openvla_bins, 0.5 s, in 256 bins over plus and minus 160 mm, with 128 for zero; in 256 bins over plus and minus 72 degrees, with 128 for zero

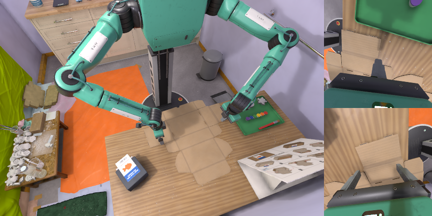R -14 151 920, 11 51 85, -25 -81 52, 109. L 373 69 956, -7 47 88, 39 82 -41, 0. Base. Camera 896, -3 -54 -84

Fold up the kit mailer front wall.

187 76 154 121 188 118 252 134 136 103 141 64 101 0 128 128 128
